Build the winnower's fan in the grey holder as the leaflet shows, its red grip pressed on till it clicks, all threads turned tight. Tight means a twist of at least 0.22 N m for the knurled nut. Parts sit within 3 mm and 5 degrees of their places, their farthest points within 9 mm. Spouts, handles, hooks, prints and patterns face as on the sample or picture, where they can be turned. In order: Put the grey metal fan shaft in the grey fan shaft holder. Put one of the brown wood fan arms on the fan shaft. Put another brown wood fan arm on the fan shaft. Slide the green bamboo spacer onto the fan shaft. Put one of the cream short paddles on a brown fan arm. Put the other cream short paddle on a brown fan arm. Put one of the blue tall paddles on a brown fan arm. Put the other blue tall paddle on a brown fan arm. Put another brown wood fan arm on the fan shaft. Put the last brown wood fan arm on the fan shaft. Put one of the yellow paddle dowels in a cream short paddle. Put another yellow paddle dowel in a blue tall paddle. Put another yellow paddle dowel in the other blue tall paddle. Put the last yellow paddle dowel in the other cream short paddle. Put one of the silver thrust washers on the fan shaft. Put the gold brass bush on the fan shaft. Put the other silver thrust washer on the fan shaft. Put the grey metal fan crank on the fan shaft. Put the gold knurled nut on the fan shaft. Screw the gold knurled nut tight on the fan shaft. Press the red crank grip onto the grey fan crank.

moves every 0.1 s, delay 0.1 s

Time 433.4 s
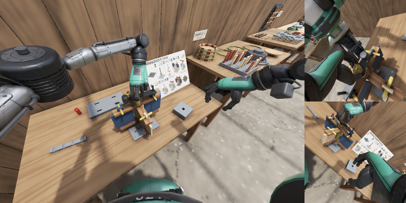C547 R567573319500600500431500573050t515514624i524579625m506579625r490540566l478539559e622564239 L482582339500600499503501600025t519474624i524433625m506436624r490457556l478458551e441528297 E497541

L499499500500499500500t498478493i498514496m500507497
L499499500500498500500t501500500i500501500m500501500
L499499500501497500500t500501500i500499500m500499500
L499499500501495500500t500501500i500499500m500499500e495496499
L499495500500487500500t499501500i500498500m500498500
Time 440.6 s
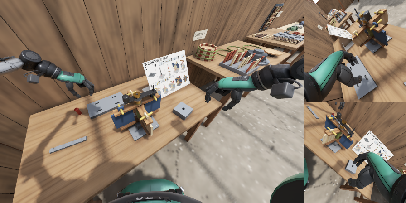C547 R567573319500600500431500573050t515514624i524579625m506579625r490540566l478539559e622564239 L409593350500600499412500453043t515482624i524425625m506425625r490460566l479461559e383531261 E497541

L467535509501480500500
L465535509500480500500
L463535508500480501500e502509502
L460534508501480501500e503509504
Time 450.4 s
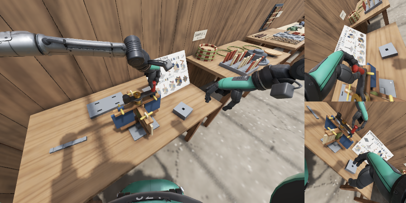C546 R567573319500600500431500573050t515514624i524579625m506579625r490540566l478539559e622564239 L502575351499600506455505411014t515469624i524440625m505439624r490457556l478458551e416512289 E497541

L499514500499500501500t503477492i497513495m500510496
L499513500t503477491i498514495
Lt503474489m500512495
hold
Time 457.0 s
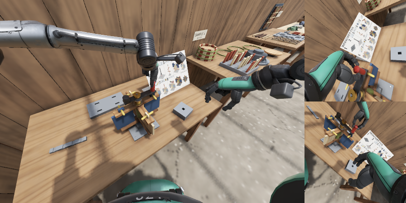C547 R567573319500600500431500573050t515514624i524579625m506579625r490540566l479539559e622564239 L501572351497600504489503401024t514474624i525435626m506434625r490457556l478458551e424508290 E497541

L499473500t501507500i499491499m500492500r500500505l500502505
L496479501500501500500t500502500i499497500r500501503l500501504e498490495
L488486505500503500500i499501500r500500502
L478490510499506500500t500499500r500500502l501500502
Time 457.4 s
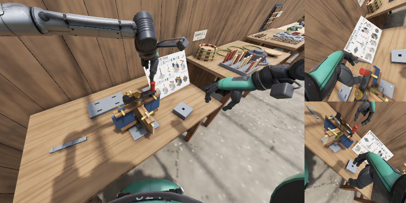C547 R567573319500600500431500573050t515514624i524579625m506579625r490540566l478539559e622564239 L501562351497600504488504401044t515483624i524424625m506424625r490459562l478460556e423504288 E497541

L467491515498510499500r500500502
L457491518498513499500r500500502l500500502
L450493518498515499500e465512485
L449494517498516498500r500500502l500500501e467513484
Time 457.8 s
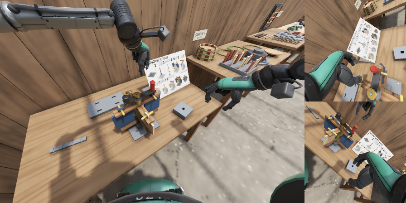C547 R567573319500600500431500573050t515514624i524579625m506579625r490540566l478539559e622564239 L488558357498600503476502403043t515482624i524425625m506424625r490459564l479461558e412506284 E497541

L455496515498514499500r500501501
L463497512499511499500r500501501
L475499508499506500500
L484499505
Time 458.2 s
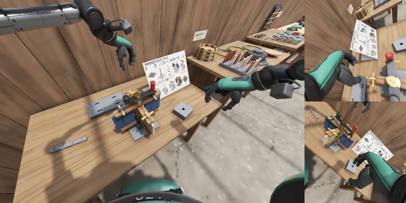C547 R567573319500600500431500573050t515514624i524579625m506579625r490540566l479539559e622564239 L470556363500600500458501409043t515482624i524425625m506424625r490460566l478461559e402512279 E497541

L493499502
L497499501
hold
hold
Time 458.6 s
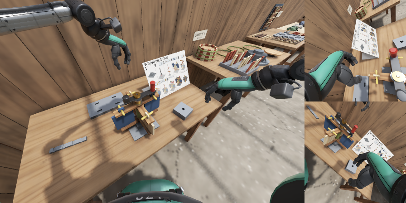C547 R567573319500600500431500573050t515514624i524579625m506579625r490540566l478539559e622564239 L466556364500600500456500410043t515482624i524425625m506424625r490460566l478461559e400513278 E497541

hold
L500502497500499500500t500505500i500495500m500495500
L499506493500497500500
L497512487500492500500
L496516482500488500500m500499500
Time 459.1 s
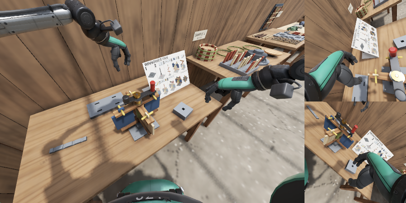C547 R567573319500600500431500573050t515514624i524579625m506579625r490540566l478539559e622564239 L465558362500600500459500409051t515486624i524420625m506420625r490460566l478461559e399513278 E497541

L494517477500485500500e488496487
L493516473500482500500
L492514471500481500500
L492513471500480500500
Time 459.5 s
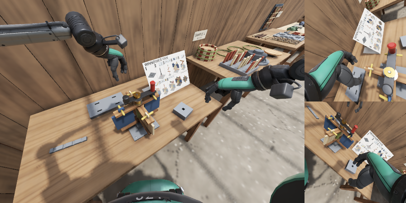C547 R567573319500600500431500573050t515514624i524579625m506579625r490540566l478539559e622564239 L463565352501600500481500402052t515487624i524420625m506419625r490460566l478461559e395512273 E497541

L491511472500480500500
L492510473499480500500
L492510473499480500500
L493511473499480501500
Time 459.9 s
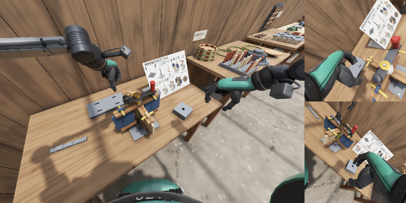C546 R567573319500600500431500573050t515514624i524579625m506579625r490540566l478539559e622564239 L460570341501600500509500400053t515487624i524420625m506419625r490460566l478461559e391513269 E497541

L495514473499481501500e501496500
L497517474500481500500
L499522477500480500500
L501526480499481500500
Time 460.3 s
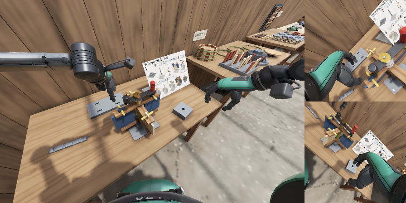C546 R567573319500600500431500573050t515514624i524579625m506579625r490540566l478539559e622564239 L458576330501600500536500407053t515487624i524420625m506419625r490460566l478461559e391512268 E497541

L502526483499483500500
L502523485500486500500
L501516488500490500500
L500510491499494500500
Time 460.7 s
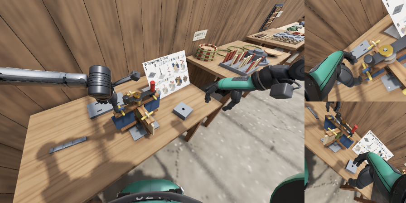C547 R567573319500600500431500573050t515514624i524579625m506579625r490540566l478539559e622564239 L459586323501600500556499417053t515487624i524420625m506419625r490460566l478461559e395515274 E497541

L500504495
L500502497
hold
hold
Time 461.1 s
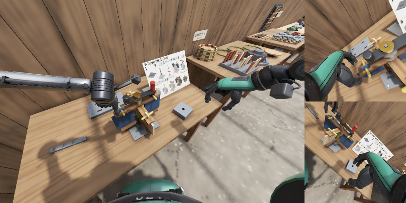C547 R567573319500600500431500573050t515514624i524579625m506579625r490540566l478539559e622564239 L459588321501600499559499419053t515487624i524420625m506419625r490460566l478461559e396516275 E497541

hold
L499504500
L500510500
L500516500e504503504
L500518500
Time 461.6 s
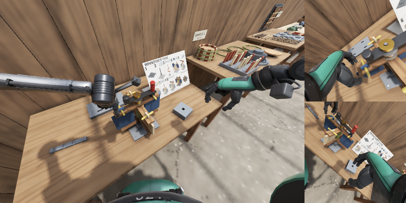C546 R567573319500600500431500573050t515514624i524579625m506579625r490540566l478539559e622564239 L459590321501600499559498419053t515487624i524420625m506419625r490460566l478461559e396517275 E497541

L500516500
L501513499
L500508499
hold
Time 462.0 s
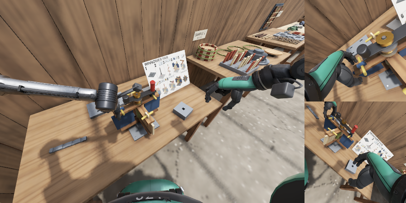C547 R567573319500600500431500573050t515514624i524579625m506579625r490540566l478539559e622564239 L459596320501600499559498419053t515487624i524420625m506419625r490460566l478461559e397519277 E497541

hold
hold
Lt500495500i500505500m500505500
hold
Lt500495500i500505500m500505500
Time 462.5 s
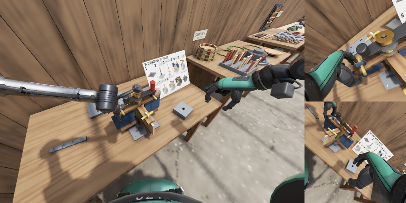C547 R567573319500600500431500573050t515514624i524579625m506579625r490540566l478539559e622564239 L459597320501600499559498419048t515485624i524422625m506422625r490460566l478461559e397519277 E497541

Lt500496500i500505500m500505500
Lt500496500m500505500
Lt500496500i500504500m500505500
Lt500496500i500504500m500505500
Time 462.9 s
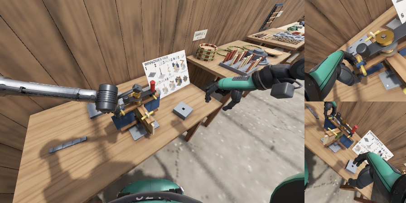C547 R567573319500600500431500573050t515514624i524579625m506579625r490540566l478539559e622564239 L459597321501600499559498419037t515479624i524428625m506428626r490460566l478461559e397519277 E497541

Lt500496500i500499500m500500499
Lt500497499i500501500m500502499
Lt501490498i499505499m500506498r500500498l501500499
Lt501483496i499509498m500510497r500500497l501500497
Lt502481495i499510498m500511497r500500497
Lt502481495i499510498m499511497r500500497l501500497
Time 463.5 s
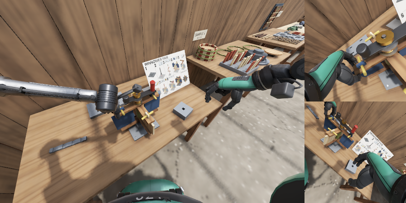C547 R567573319500600500431500573050t515514624i524579625m506579625r490540566l478539559e622564239 L459597321501600499559498419032t515476624i523430625m506430625r490460564l479461558e397519277 E497541

Lr500500497
Lr500500497l500500498
Lr500500497l500500498
hold
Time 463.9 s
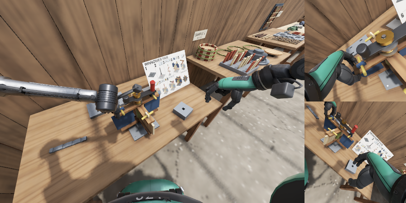C547 R567573319500600500431500573050t515514624i524579625m506579625r490540566l478539559e622564239 L459597321501600499559498419031t515476624i523430625m506430625r490460561l479460555e397519277 E497541

Lr500499497l500499498
L500499501500501500500
L499499501500502500500
L499499502500502500500t501481495r499499499l500499499
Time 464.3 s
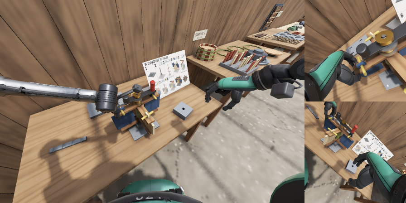C547 R567573319500600500431500573050t515514624i524579625m506579625r490540566l478539559e622564239 L459597321501600499558498418031t515476624i523430625m506431625r490459557l479459552e397519277 E497541

hold
hold
Lt501480495r500498499
hold
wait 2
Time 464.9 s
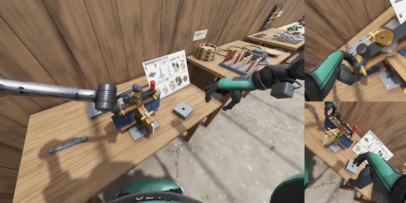C547 R567573319500600500431500573050t515514624i524579625m506579625r490540566l478539559e622564239 L458597321501600499557498418033t515478624i523430625m506430626r490457556l478459551e396519276 E497541

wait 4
Lt500490498i500504499m500505499
Lt501500500i500501500m500501500
Lt500501500i500499500m500499500
Lt500501500i500498500m500498500
L500499500t500501500i500498500m500498500
Lt500502500i500497500m500497500
Lt500508500i500492500m500492500r500501504l500501502
Lm500492500l501502505
Li500495500r500502506l500501504
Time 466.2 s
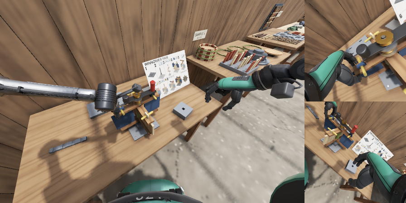C547 R567573319500600500431500573050t515514624i524579625m506579625r490540566l478539559e622564239 L458596321501600499557498418042t515482625i523425625m506425626r490457557l478459552e396519276 E497541

Lr500500504
L500500500r500499503l500500502
Lr500500502
Lr500500502l500500502
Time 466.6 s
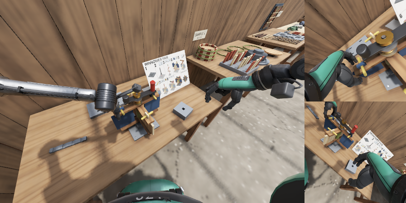C547 R567573319500600500431500573050t515514624i524579625m506579625r490540566l478539559e622564239 L458596321501600499557498418052t515487625i523420625m506420626r490458563l478460556e396519276 E497541

hold
Lr500501501l501500502
Lr500501501l501500501
hold
Lr500501501l500501501
L500501500
hold
L500500500
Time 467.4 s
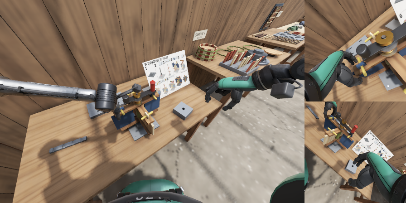C547 R567573319500600500431500573050t515514624i524579625m506579625r490540566l478539559e622564239 L458597321501600499557498418052t515487625i523420625m506420626r490460566l479461560e396519276 E497541

L500496500
L500491500
L500483499500501500500
L500474499
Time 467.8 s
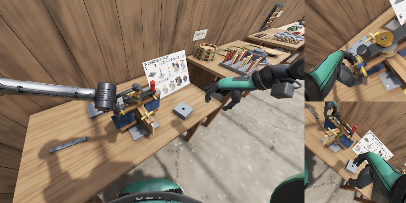C547 R567573319500600500431500573050t515514624i524579625m506579625r490540566l478539559e622564239 L458595321501600499557499418052t515487625i523420625m506420626r490460566l478461560e396519276 E497541

L502468496500505500500e496484490
L506466491500510500500
L511466485500515500500
L514468482500518500500
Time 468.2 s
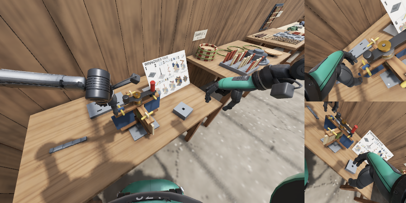C547 R567573319500600500431500573050t515514624i524579625m506579625r490540566l478539559e622564239 L459583320501600499551499414052t515487625i523420625m506420626r490460566l478461560e394513272 E497541

L517469481500520500500
L518471482500520500500
L519472484500520500500
L520474486500520500500e499490492
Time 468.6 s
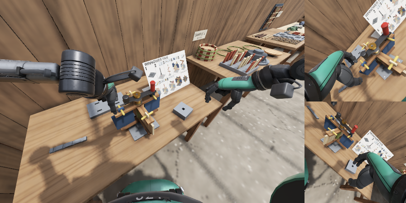C547 R567573319500600500431500573050t515514624i524579625m506579625r490540566l478539559e622564239 L466571313500600500526499403052t515487625i523420625m506420626r490460566l478461560e391510267 E497541

L522476488500520500500e501489495
L524478490499520500500e503491499
L527482494499520500500e506493504
L530487499500520500500e508495509
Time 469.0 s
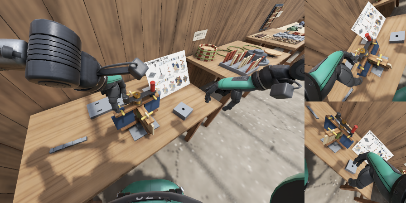C546 R567573319500600500431500573050t515514624i524579625m506579625r490540566l478539559e622564239 L475561308500600500498500400052t515487625i523420625m506420626r490460566l478461560e391506265 E497541

L531495505500520499500e512498513
L529503510500520499500e512503515
L527511514500520499500e511507516
L524516516500520499500e510511516
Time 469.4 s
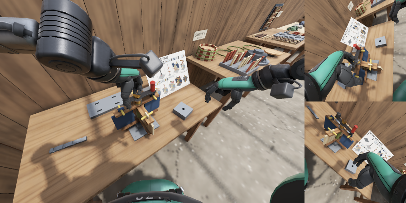C547 R567573319500600500431500573050t515514624i524579625m506579625r490540566l478539559e622564239 L487558309500600500469500405052t515487625i523420625m506420626r490460566l478461560e395505270 E497541

L521520518500520499500e509513515
L519524519500520500500e508515515
L518527519500520500500e509515515
L517529519500520499500
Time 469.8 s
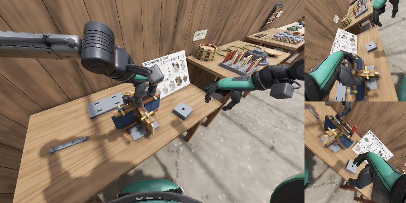C547 R567573319500600500431500573050t515514624i524579625m506579625r490540566l478539559e622564239 L496565316500600499443500418052t515487625i523420625m506420626r490460566l478461560e400509276 E497541

L517532520500520499500
L518535521500520499500
L518536520501516500500
L518534518501510500500
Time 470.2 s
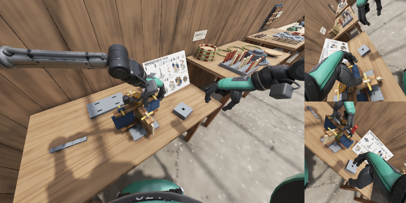C546 R567573319500600500431500573050t515514624i524579625m506579625r490540566l479539559e622564239 L504578324501600499422500437052t515487625i523420625m506420626r490460566l478461560e405517283 E497541

L516527514500505500500
L512516509
L507508505e509501505
L503503502
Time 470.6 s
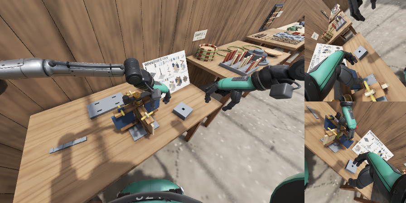C547 R567573319500600500431500573050t515514624i524579625m506579625r490540566l478539559e622564239 L510589330500600499416500445052t515487625i523420625m506420626r490460566l478461560e412523289 E497541

hold
hold
L500500500
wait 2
L496502501
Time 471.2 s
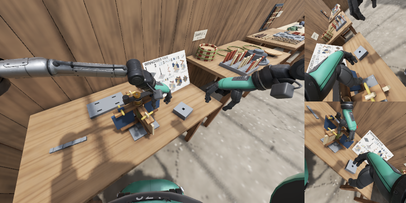C547 R567573319500600500431500573050t515514624i524579625m506579625r490540566l478539559e622564239 L511589331500600500417500445052t515487625i523420625m506420626r490460566l478461560e414523289 E497541

L492504503
L487507504
L485508505
L489511504
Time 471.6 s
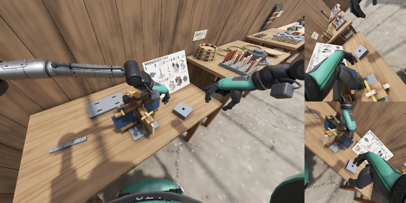C547 R567573319500600500431500573050t515514624i524579625m506579625r490540566l478539559e622564239 L508591332500600500417500445052t515487625i523420625m506420626r490460566l478461560e412524289 E497541

L495512502
L499512500
L501509499
L501505498
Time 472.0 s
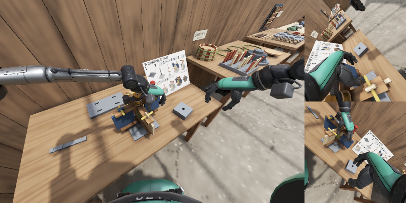C547 R567573319500600500431500573050t515514624i524579625m506579625r490540566l478539559e622564239 L505595333500600500417500445052t515487625i523420625m506420626r490460566l478461560e410526288 E497541

L501502497
L502500497
L502500497500500499500
hold
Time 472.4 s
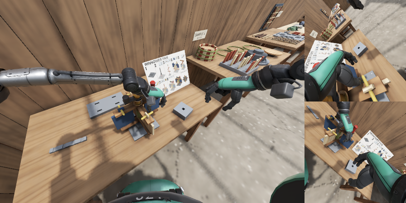C547 R567573319500600500431500573050t515514624i524579625m506579625r490540566l478539559e622564239 L506597332500600500417500445052t515487625i523420625m506420626r490460566l478461560e410527288 E497541

L500500500
L501499504
L502499508
L507500509
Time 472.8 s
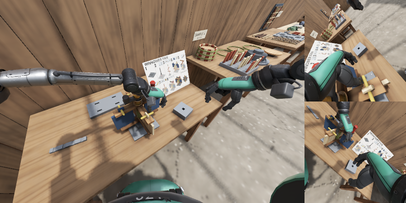C547 R567573319500600500431500573050t515514624i524579625m506579625r490540566l478539559e622564239 L506597332501600500417501445052t515487625i523420625m506420626r490460566l478461560e410527288 E497541

L511500508
L512500501e510497505
L510499495
L507499491
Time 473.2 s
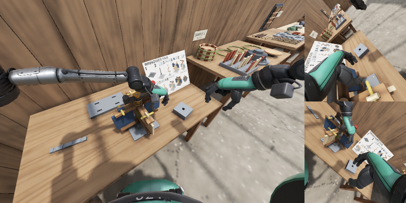C547 R567573319500600500431500573050t515514624i524579625m506579625r490540566l478539559e622564239 L510597335501600499417501445052t515487625i523420625m506420626r490460566l478461560e414527290 E497541

L505499490
L501500492
L499500495
L497500498
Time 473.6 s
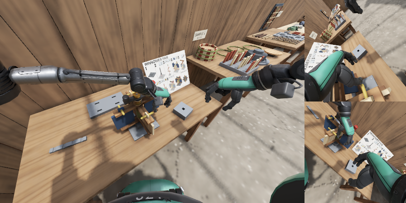C547 R567573319500600500431500573050t515514624i524579625m506579625r490540566l478539559e622564239 L512597331501600500417501445052t515487625i523420625m506420626r490460566l478461560e415527291 E497541

hold
hold
hold
L501495500t500495500i500505500m501505500
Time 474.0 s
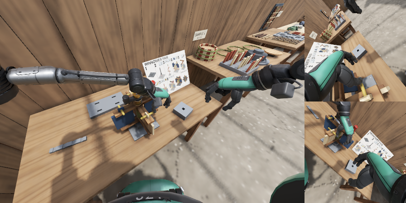C547 R567573319500600500431500573050t515514624i524579625m506579625r490540566l479539559e622564239 L511597331501600500417501445052t515487625i523420625m506420626r490460566l478461560e414527290 E497541

L502489501
L504481502t500499500i501500500m500501500
L505478504501500501500t501491499i500504500m500505499r500500499l501500499
L509479507505500503500t500498500i500501500m500501500r500499500l501500500
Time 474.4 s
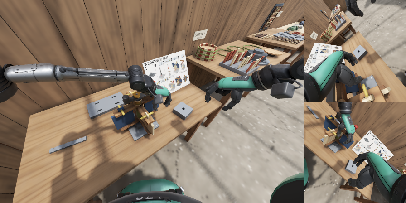C547 R567573319500600500431500573050t515514624i524579625m506579625r490540566l478539559e622564239 L512593331501600500417501445045t515483625i524424625m507424626r490460566l478461560e414525290 E497541

L511485510508500506500t500494499i500504499m500504499r500500499l500500499e517484505
L510491513510500507500t500503500i500499500m500499500r500500501l500499500
L505496515511500508500
L500499517512500508500m500498500l500500501
